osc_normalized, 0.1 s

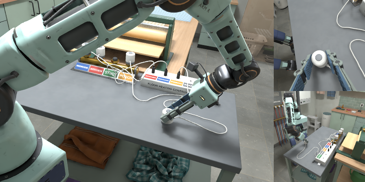R 482 -184 63, -10 60 -80, 99 14 -1, 40. Base. Camera -116 -367 538, 74 39 -55, 51 -86 8

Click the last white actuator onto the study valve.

[0.024, 0.100, 0.079, -0.037, 0.006, -0.115, 0.98, 0.000, 0.000, 0.000]
